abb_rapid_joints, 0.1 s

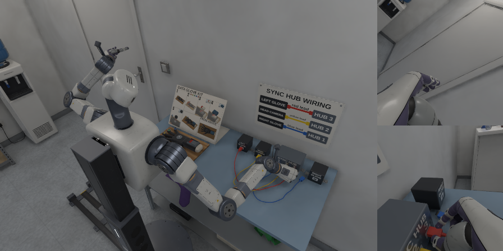R joints 12 31 4 82 -10 -59 108, 608 -562 35, 68 -2 -73, -3 -100 0, 4, tips 15 33 123, 16 59 125, 6 45 63, -10 43 56, -22 42 51. L joints 48 83 2 135 36 -99 152, 444 462 615, 100 1 3, 0 -98 18, 96, tips 15 12 123, 21 -106 124, 4 -106 125, -13 -107 122, -28 -104 102. Torso joints 722. Base. Camera -349 -708 1068, 59 53 -62, 61 -79 -9
T_ROB_R: MoveAbsJ [12.3,30.8,4.3,82.3,-10.1,-58.6,108.1], vmax, fine, tool0;
T_ROB_R: g_MoveTo 4.5;
T_ROB_R: Set_thumb [15.2,32.6,123.3];
T_ROB_R: Set_index [16.3,58.9,125.4];
T_ROB_R: Set_middle [6.5,45.2,62.8];
T_ROB_R: Set_ring [-10.2,43.1,56.1];
T_ROB_R: Set_little [-21.9,41.7,50.8];
T_ROB_L: MoveAbsJ [48.1,82.5,2.3,134.6,36.2,-99.2,152.1], vmax, fine, tool0;
T_ROB_L: g_MoveTo 96.0;
T_ROB_L: Set_thumb [15.0,12.0,123.1];
T_ROB_L: Set_index [21.1,-105.6,124.2];
T_ROB_L: Set_middle [4.0,-106.2,125.3];
T_ROB_L: Set_ring [-12.6,-106.9,121.5];
T_ROB_L: Set_little [-28.2,-104.4,102.2];
Set_torso [722.4];
Set_base [0.0,0.0,0.0];

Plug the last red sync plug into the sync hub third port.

T_ROB_R: MoveAbsJ [12.4,30.9,4.3,82.1,-9.9,-58.6,107.9], vmax, fine, tool0;
T_ROB_R: g_MoveTo 0.0;
T_ROB_R: Set_thumb [15.3,35.9,122.4];
T_ROB_R: Set_index [16.8,54.9,123.9];
T_ROB_R: Set_middle [6.4,45.1,63.2];
T_ROB_R: Set_ring [-10.8,42.7,55.6];
T_ROB_R: Set_little [-21.4,41.4,51.0];
T_ROB_L: MoveAbsJ [47.9,82.5,2.5,134.6,36.2,-99.1,152.0], vmax, fine, tool0;
Set_base [-0.1,-0.2,0.0];
